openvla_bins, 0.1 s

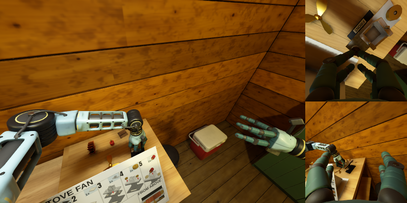R 353 97 428, -76 -35 55, 62 -14 77, 112, tips 19 -66 131, 19 66 131, -19 66 131, -19 -66 131. L -79 251 609, 1 78 62, 59 -50 63, 7, tips 19 11 131, 19 -11 131, -19 -11 131, -19 11 131. Base. Camera 712, 0 -78 -62

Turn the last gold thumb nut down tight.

128 128 128 128 128 128 255 128 128 128 128 128 128 128 128 128 128 128 128 128 129 129 128 130 130 15 128 128 128 128 128 128 128 128 128 128 128 128 128 128 128
